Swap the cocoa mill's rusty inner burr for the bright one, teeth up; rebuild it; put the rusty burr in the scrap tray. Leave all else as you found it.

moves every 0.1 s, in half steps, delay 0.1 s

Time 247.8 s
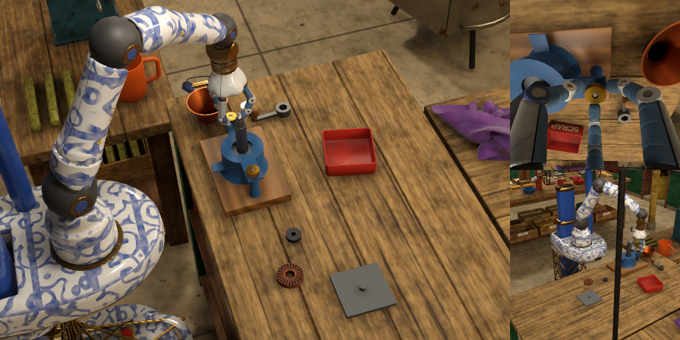C547 R466843611501600496516504599035t500474646i522513647m477512647e421740558

R500500500497378503500
R500500500499378504500
R500500500499378504500t500502500i497498500m503499500
R501498498497378505500t500504500i496497500m504498500
R500500498497378503500t500504500i495497500m504498500
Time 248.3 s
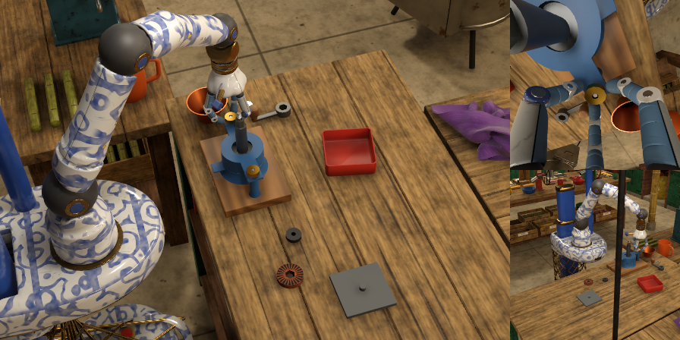C547 R466843612501600496418503558035t500475646i522513647m478512647e426741554

R500500500497378505500t500504500m504498500
R500500500499396504500t500501500i498499499m502499499
R500500500500478500500t500504498i493495496m508496496
R500500500501566498500t500510495i486492492m515493492
R500498500503612495500t500514494i482490490m519490490
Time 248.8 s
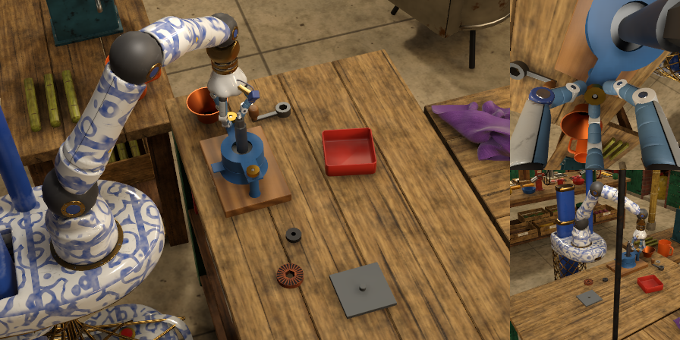C547 R466843612501600496402500479026t500479646i517510646m481510646e430742551

R500498500503624495500
R500498500503624495500t500511495i481493491m516488491
R500498500503622495500
R500498500503622495500i481494491m515487491
R502498500503624497500
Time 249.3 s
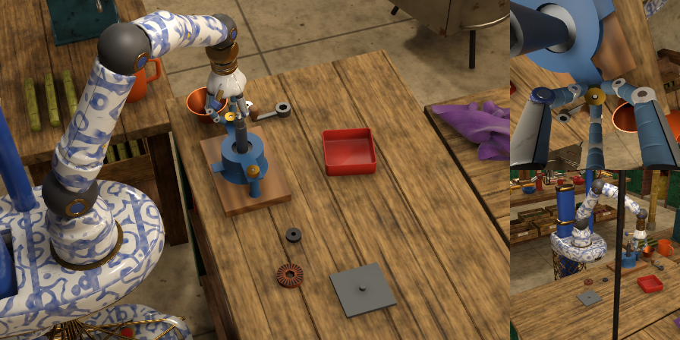C547 R466843611502600496435504576023t500481645i517508646m483511646e425740555

R502498500501622498500
R502498501501622496500
R502498500501622496500
R502496500503624495500t500512494i482495491
R504496499503624495500
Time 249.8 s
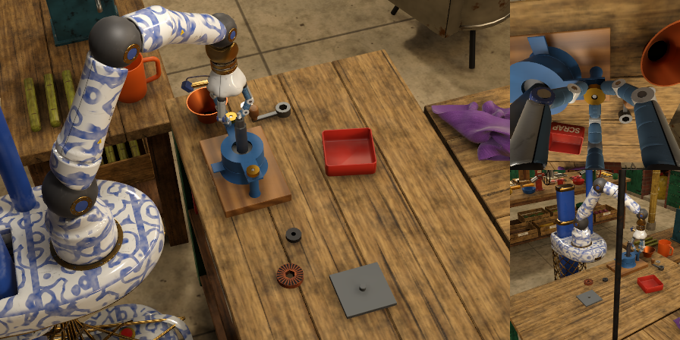C547 R465843612501600496540503592023t500481645i516508645m482510646e421740559

R503498497503622495500
R501498498501622496500
R501496498501622496500
R501496498501622496500i482496492m516488490
R501496496503622495500
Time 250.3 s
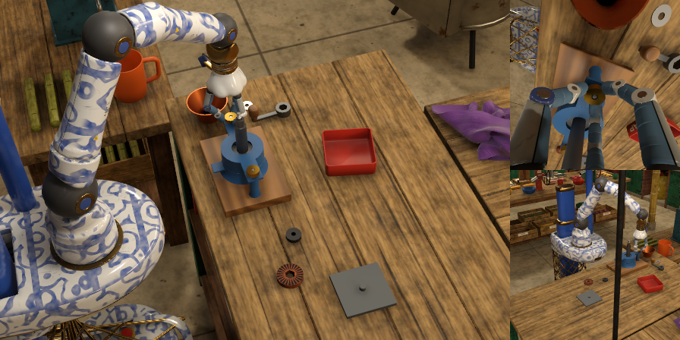C547 R466843612501600496600499504023t500481645i516508645m482510646e417740563

R501498496503622495500
R499498496501622496500
R499496496501624496500
R499496496501624496500t500509496i486496494m513490493
R500496498501622496500t500503499i495499498m505497498
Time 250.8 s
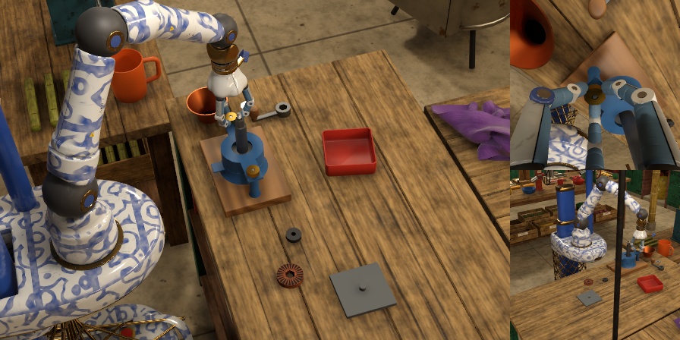C547 R466843612501600497547496412023t500481645i516509646m482510646e413740566

R498498499501606498500t500499500i501500500m499500500
R498498499500522500500t500499500i501501500m499501500
R498498499499432502500t500498500i501501500m498500500
R500498498497388503500t500498499i501502499m498501499
R500500498497378503500t500498499
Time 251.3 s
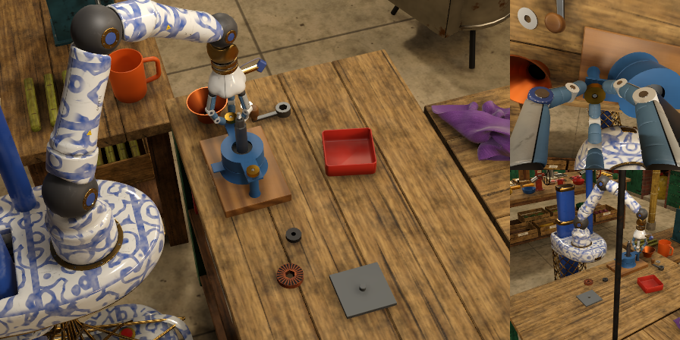C547 R466843612501600496506496400028t500478646i518510646m480511647e411740568

R500500500497376505500t500499500m499501500
R500500500497378505500
R500500500499378504500i502501500m499501500
R500500500499378504500t500499501i502501501m499501500
R502500500497378505500i502501501
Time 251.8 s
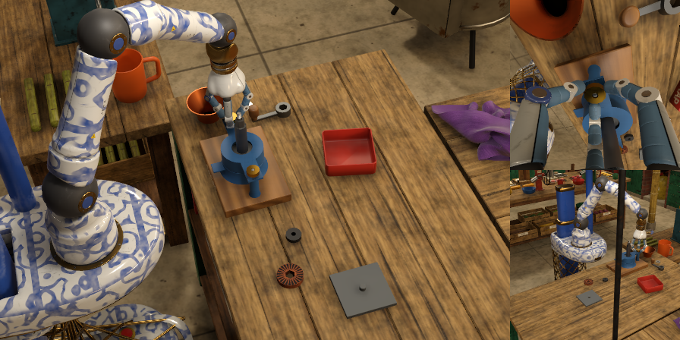C547 R466843612501600496592497462031t500477645i520511646m479512646e415739564

R500500500497378505500t500498501
R500500500497378505500i501501500
R500498498499378504500
R500500500499378504500
R500500500497378505500
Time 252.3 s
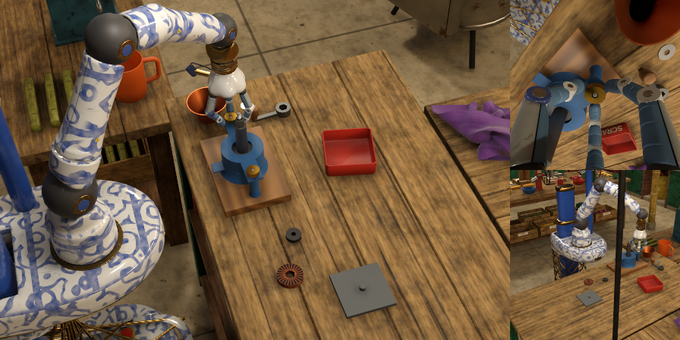C547 R466843612501600496575502567035t500475647i522513646m478513646e419739560

R500500500497378503500
R500500500497378503500
R500500498497378505500
R500500500497378505500
R500500500497378505500
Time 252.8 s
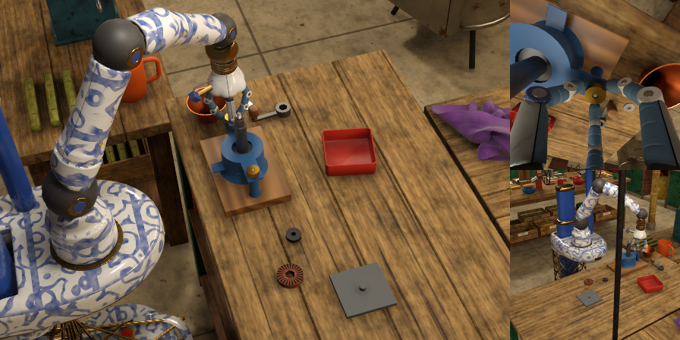C547 R466843612501600496472504596035t500474647i522513646m478513646e423740557

R500500500499378504500
R502498500499378504500
R500500498497378505500t500503500i498499500m502499500
R500500500497378505500t500505500i496498500m504498500
R500500500499386504500t500505500i496498500
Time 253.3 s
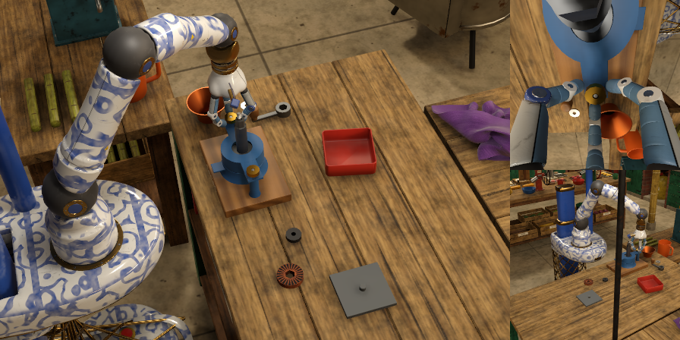C547 R466843611501600496401502517034t500475647i522513646m478512646e429742552

R500500500500428502500t500504500i496498500m504498500
R500500498500472500500t500501500i499499500m501499500
Rt500506497i493496496m508496496
Rt500510495i488493493m513493493
R500500500500510500500t500510495i489493494m513493493
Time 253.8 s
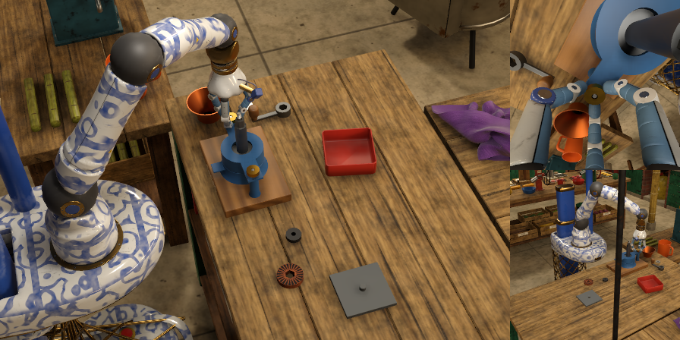C547 R466843612501600496407500463026t500480647i518511646m481511646e431743550

R500498500500550498500
R500498500501594498500i489493495m512492494
R500498500503618495500t500510495i488493494m513491493
R500498500503622495500t500512494i486492492m514490492
R500498500501622496500t500513494i484491491m516489491
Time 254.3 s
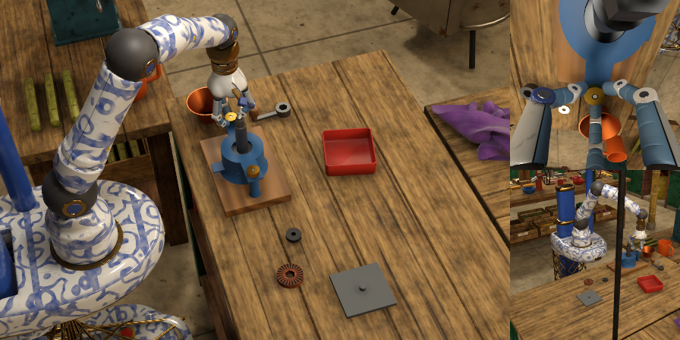C547 R466843612501600496402502519023t500481646i517510645m483511646e428742553

R500498500501620496500
R502496500503622495500m515488491
R502496500503622495500
R502496500503620495500
R502496500503620495500
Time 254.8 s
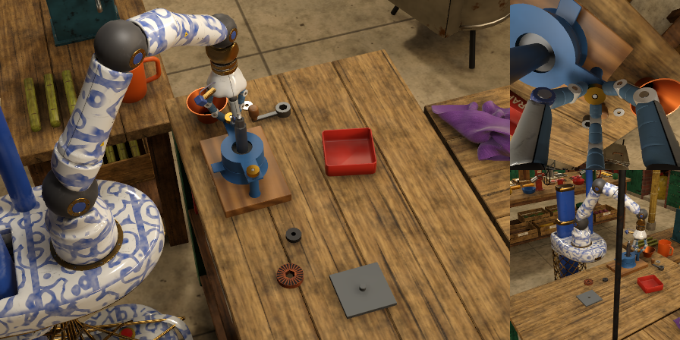C547 R466843612501600496474504596023t500481646i517510645m483511645e423740557

R501496498503622495500
R501498498503622495500
R502496500501622496500
R501496498501622496500
R500498498503622495500
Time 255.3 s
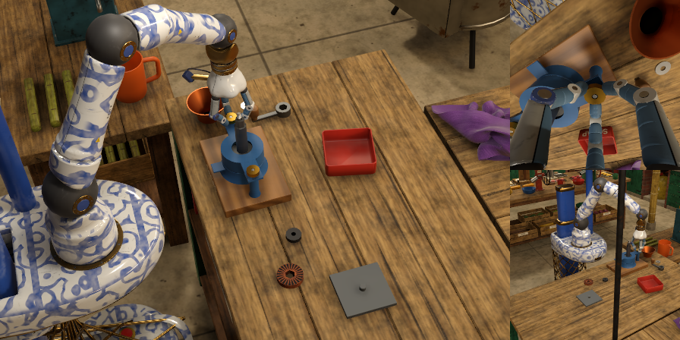C547 R466843612501600496575502567023t500481646i517509645m483511645e419740561

R500496498503620495500
R501496498503612495500
R500498498501600496500i484492492m514487491
R500496498501586498500
R500496498501576498500
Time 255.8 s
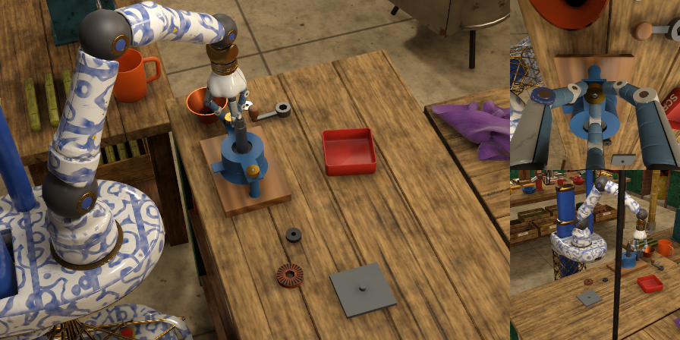C547 R466843612501600496595498470023t500481646i517510645m483510646e415739564

R500498498501572498500
R500498498501572498500
R500496500500572498500
R500496500500570498500
R500498500501570496500
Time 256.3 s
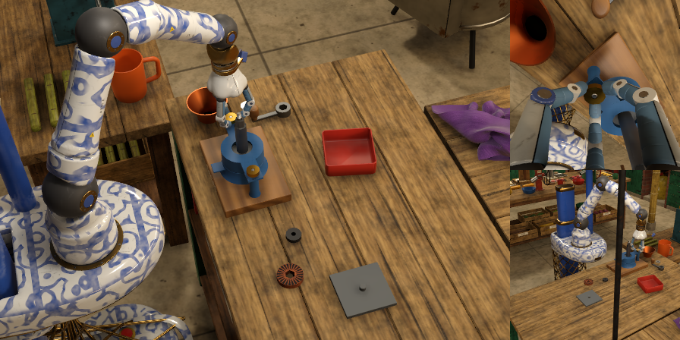C547 R466843612501600496555497416023t500481646i517509645m483510646e413740566

R500498500501568496500
R500496500500554498500t500514493i484494492m513485490
R500500500500494500500
Ri481496492m511483491
Rt500513494i481495491m513488492
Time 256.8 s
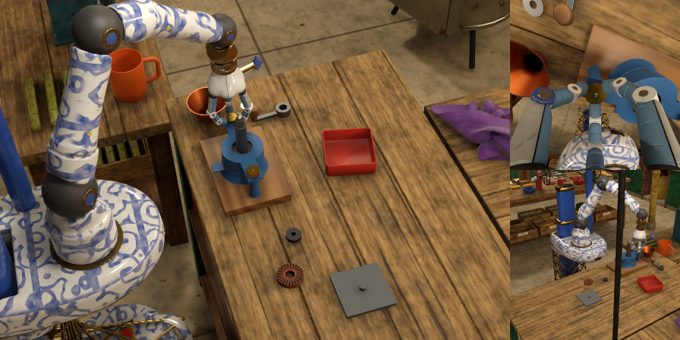C547 R466843612501600496517496402023t500481645i519508646m483508645e412740567

Rm515492492
hold
Rt500511495i485494493m513495494
Rt500505498i493497497m506497498
Rt500499500i500501500m500499500
Rt500499500i501501500m499500500
Rt500499500i501501500m498501500
Rt500498500i501501500
Rm499501500
hold
R500498500
R500486500t500499500i501501500m499503500
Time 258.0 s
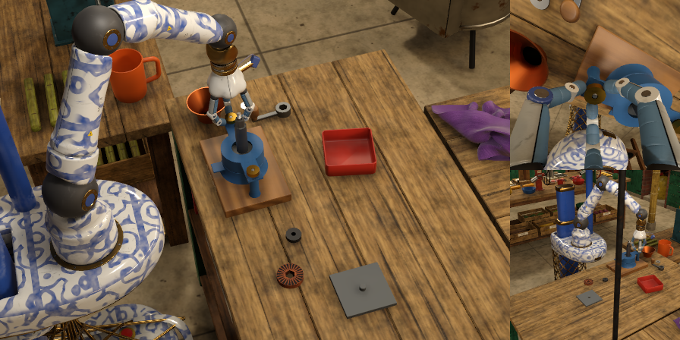C547 R466843612501600496523496403029t500478646i520511646m479507645e412740567

R500472500t500497500i502502500m499504501
R495468505500492500500t500492500i507504500m494507501
R491472513500482502500t500487501i511507501m489509501
R489480521500472502500t500484501i514509501m486510501
R486486526500468502500t500482500i516509500m485510500
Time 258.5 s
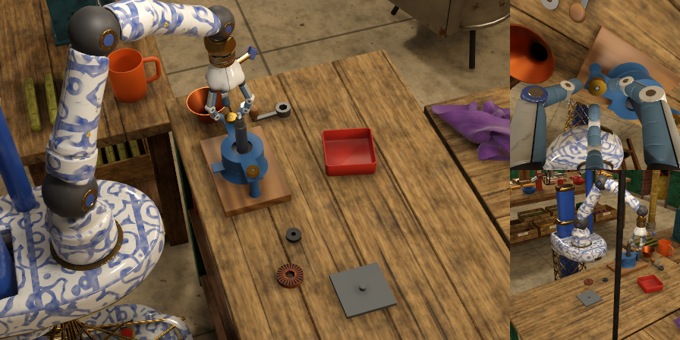C547 R465837613501600497529497404044t500469646i526515646m474514646e410738565

R483490529500464500500t500482500i516509500m484510500
R483494529500460500500t500482500i516509500m484510500
R482496527499454502500t500483500i516509500m484509500
R483498529500450502500t500487500i513508500m487507500
R483500529500444502500
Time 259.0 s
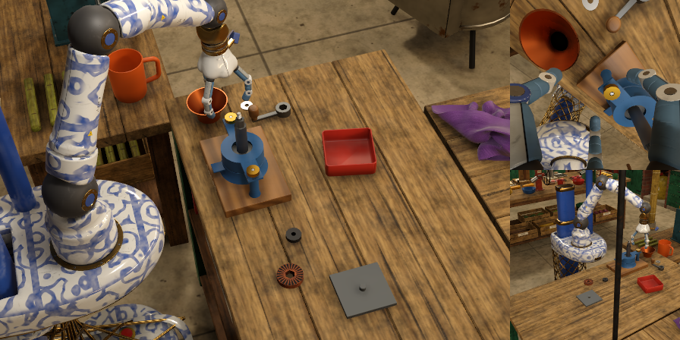C547 R461835620501600497560497420101t500441647i550529647m450529647e410739567

R483502529500440502500
R484502529500438502500
R484504529500438502500
R482506527500438502500
R483508529500438502500
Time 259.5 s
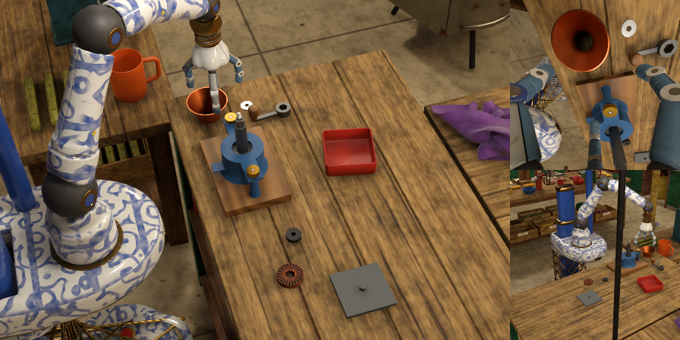C547 R456836628501600498593499464117t500434647i558534647m442533647e412740569

R484510527502442501500
R484512527502446501500
R483514525500452500500
R485518524500458500500
R489522521502464500500
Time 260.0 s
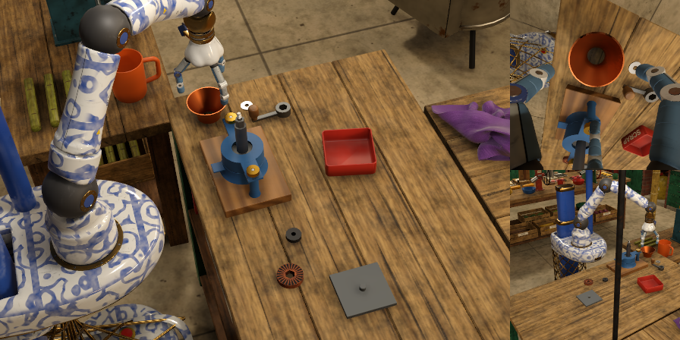C547 R452839635500600499599500515117t500434647i558534647m442533647e414743572

R490526517502468501500
R493526512500472500500
R496526507500478500500
R499518502500486500500
R500506500
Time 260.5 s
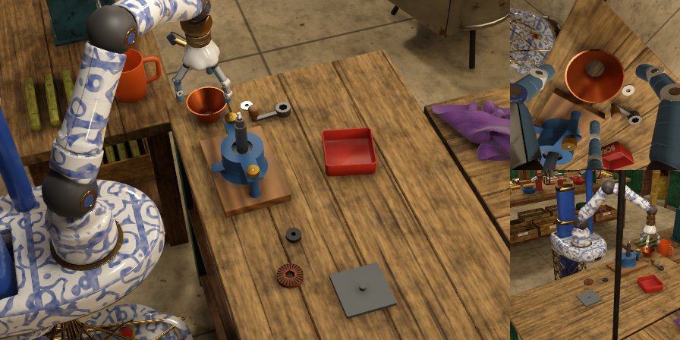C547 R450845640500600499591500542117t500434647i558534647m442533647e417746575

hold
hold
R500514498502500501500
R500528498
R500540500
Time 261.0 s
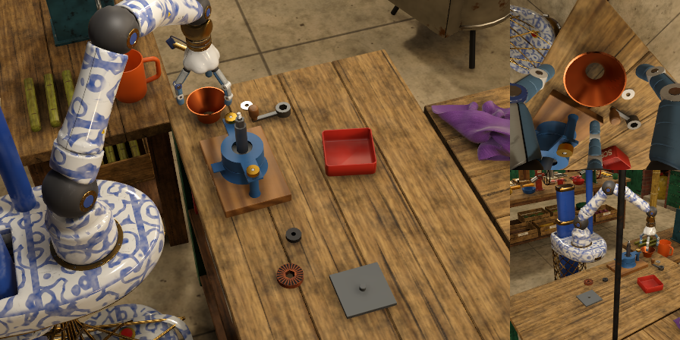C547 R449848639500600500590500544117t500434647i558534647m442533647e417746575

R500544500t500503500i499499500m502499500
R500536500t500509500i494496500m506497500
R500524500t500512500i491495500m510495500
R500512500i491495500m510495500
Rt500505500i492495500m503498500
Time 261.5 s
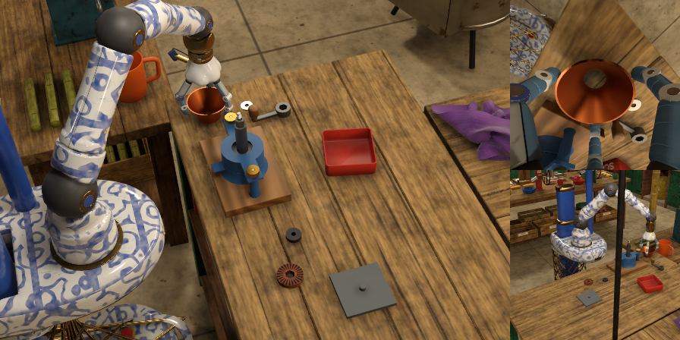C547 R449857640499600500590500544100t500444647i551530647m449529647e419749578

Rt500503500i497498500m504498500
Rt500494500m501499500
Rt500496500i496498500m505497500
Rt500504500i489494499m511493499
hold
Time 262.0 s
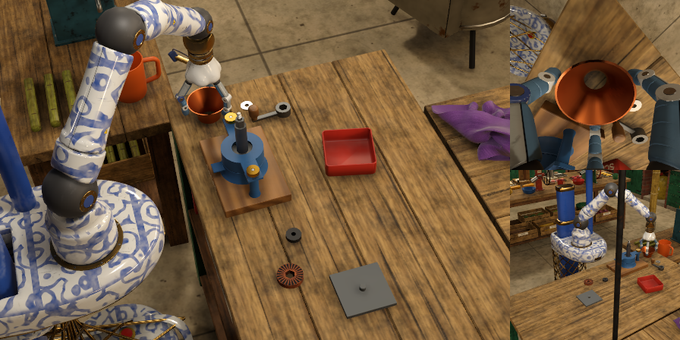C547 R449857640499600500590500544093t500442647i546526647m455526647e420749578

Rt500508500i490494499m510494499
R500494500i491495499m510495499
R500484500
R502466493500498500500
R509448479500492500500t500506499i492495499m509495499
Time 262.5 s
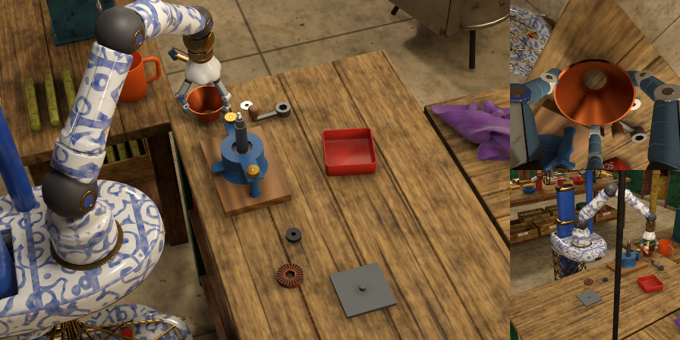C547 R449855639499600500590500544087t500445647i543525647m457525647e419749578

R517430463500484500500t500505499i492496499
R526418446500476500500t500504500i493496499m508496499
R529414435500468500500t500503500i495497499m506497499
R532414430500460500500t500502501i496498500m504498500
R534414428500454498500t500502500i497499500
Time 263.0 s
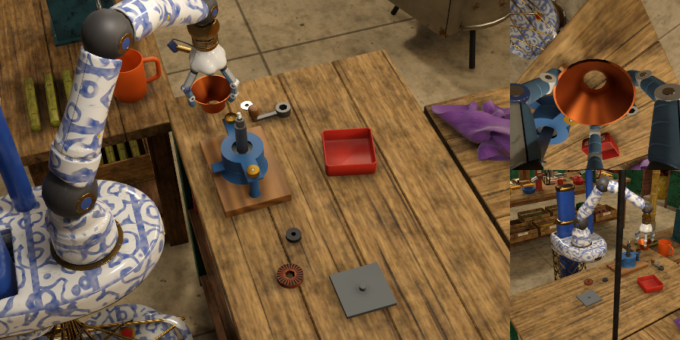C547 R455836627500600501579500562088t500444646i544525646m457525647e416740565

R535416425498450499500t500503500i496498500
R537418425498448500500t500506500i492496499m508495499
R537420425498450500500i491495499m510495499
R536422423498454499500t500506500i491495499
R537424419498460499500t500505500i493496500m508496499
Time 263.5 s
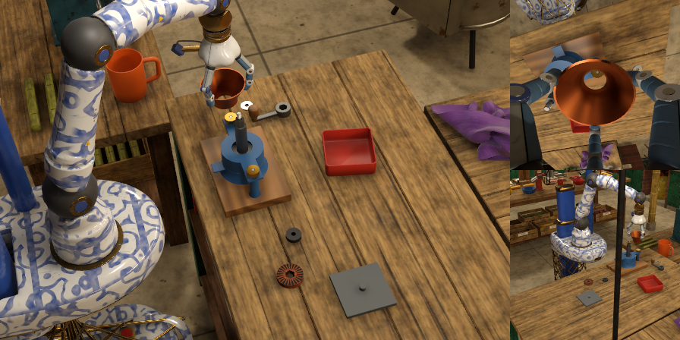C547 R464815608500600501544499590087t500445647i543525646m457525647e410734551

R538436422498468500500t500504500i494497500m506496499
R533456432498478500500t500503500i495498500m505497500
R524478449498486500500
R515502469500492500500
R507514486t500504500i493496499m508496499
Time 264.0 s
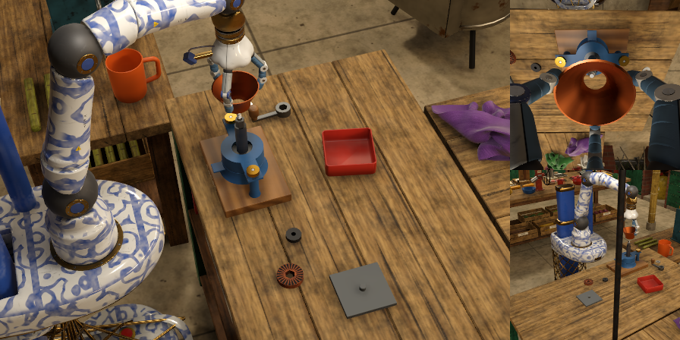C547 R472803591499600501522499597088t500445647i543525647m456525647e406731543

R503512495t500505500i492495499m508495499
R500502500498500499500
Rt500504500i494497500m507496499
Rt500503500i495497500m506497500
R500504500t500502500i496498500m505498500
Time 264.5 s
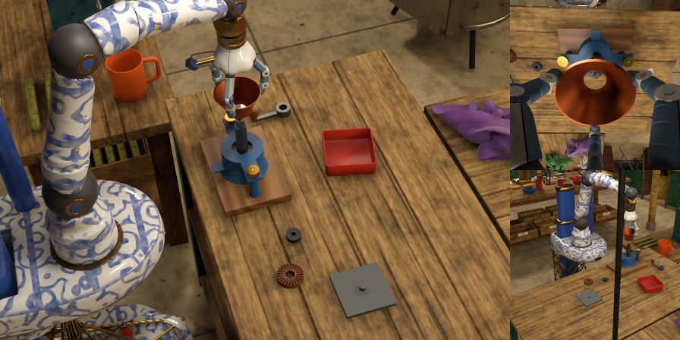C547 R473805590500600500521500598088t500445647i543525647m457525647e407731543

R499516502
R497538503t500504500i493497499m507496499
R499564502500498500500t500506500i492496499m509495499
R499582502
R500588502t500505500i493496500m507496499
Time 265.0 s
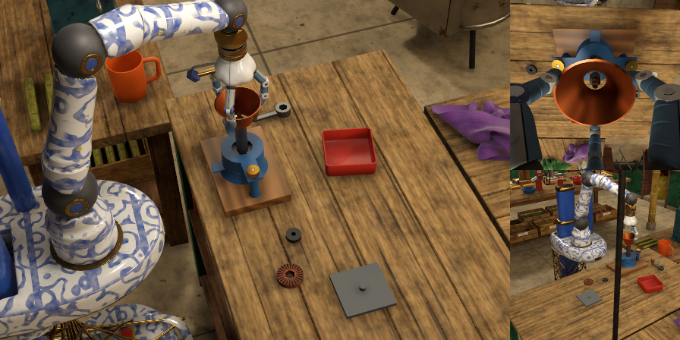C547 R472816590500600500521500598087t500445647i543525646m457525647e408732544

R500580500t500503500i495497500m506497499
R500558498t500502500i496498500m504498500
R500534500i496498500
R500514500i495498500m505497500
Rt500504500i493496499m507496499
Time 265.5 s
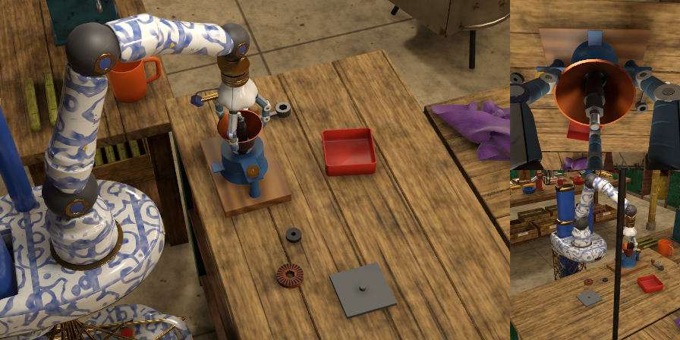C547 R472832590500600500521500598088t500444647i544525647m456525647e413734547

Rt500506500i492495499m509495499
hold
R500500498502500500500t500504500i494497499m506497499
R499504494508500500500t500503500i496498500m505497500
R498506492512500499500t500502500m504498500
R499508494510500500500t500501500i497499500
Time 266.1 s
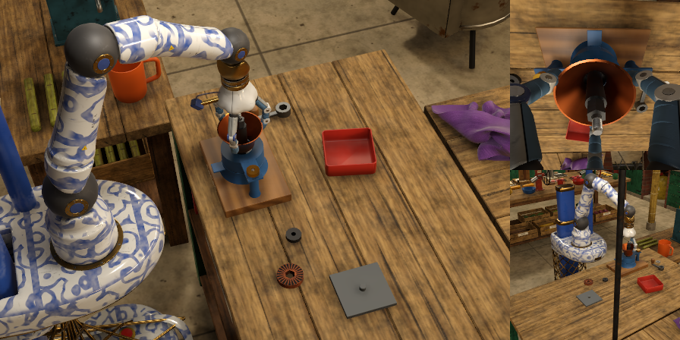C547 R472833590500600504521496598088t500445647i543525647m457525647e413734546

R499506496506500499500t500503500i495497499m505497499
R499504494t500505500i493496499m507496499
R499502494498500500500t500506500i492496499m508495499
R500502502490500502500t500505500i494497500m507496499
R502502508484500504500t500503500i495497500m505497500
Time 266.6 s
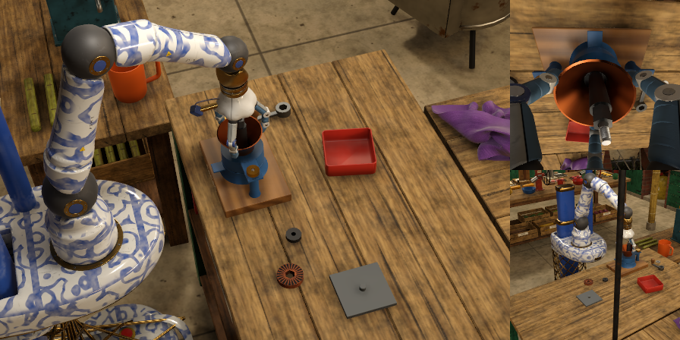C547 R472835589500600506521494598087t500445647i543525646m457525646e412733544

R500504510486500503500t500502500i497498500m504498500
R502504508490500502500t500501500m503498500
R501502504i497498500
Rt500503500i495497500m505497500
Rt500505500i493496499m507496499
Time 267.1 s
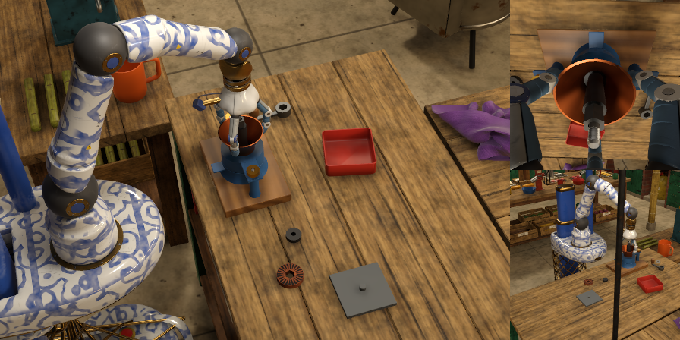C547 R472836590498600497521503598088t500444647i544525647m456525647e416735548

Rm508496499
R500500500i494497500m507496500
Rt500497502i501501502m499501502
Rt500487503i511507503m491505503
Rt500478501i523513501m478513501
Rt500478498i524514498m476514498
Rt500488498m483510497
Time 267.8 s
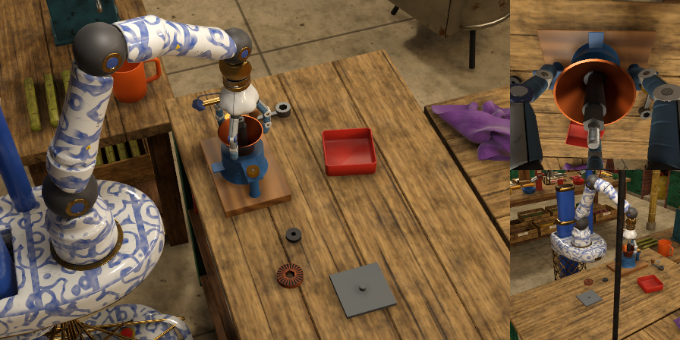C547 R472836590498600498521503598113t500431649i555532650m447531650e416735548

Rt500496499m491505498
Rt500498499i503501499
hold
R500494500t500499500
R500482500
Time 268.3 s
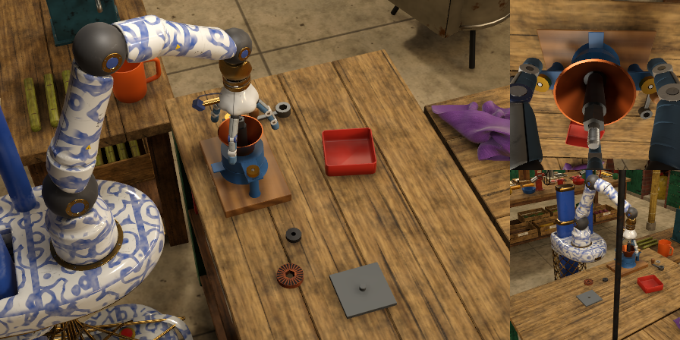C547 R472836590498600498521503598142t500418647i571541647m429541647e416735548

R500466500
R500448500
R500438500
R500434498
R501438504t500505500i496498500m504498500
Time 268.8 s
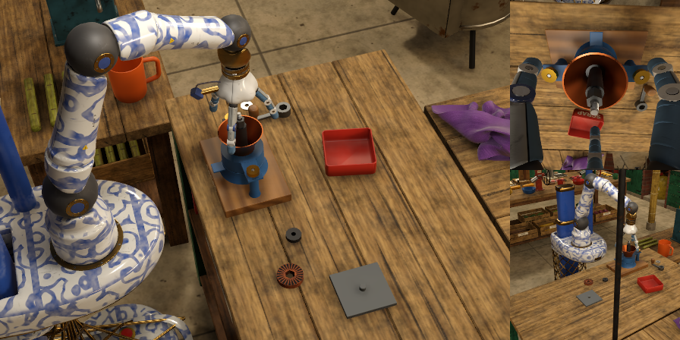C547 R472825590498600498521503598142t500418647i571541647m429541647e412733546

R508446515t500510500i491495500m509495500
R514460530t500511500i490494500m509494500
R521476542t500509499i490495499m509495499
R525488549t500507499i490495499m509495499
R526500553502500500500t500506500i490494500m509495500
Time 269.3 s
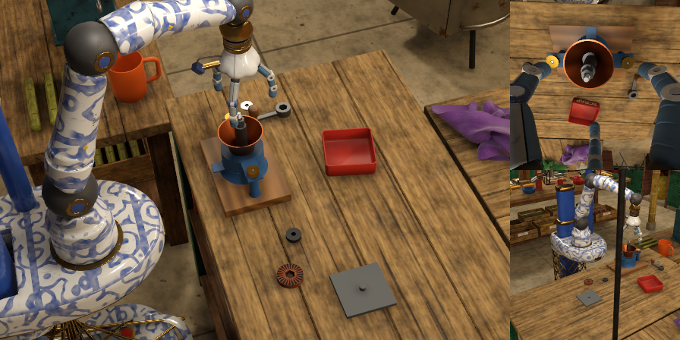C547 R475813596498600497521503598123t500430647i559534647m440535647e414734548

R526506553t500506500i489493500m510494500
R525510551t500507500i489493500m510494500
R525514551t500507500i489494500m510494500
R525518551t500508500i489494497m510494500
R525522549501500498500t500508500i489494493m510494496
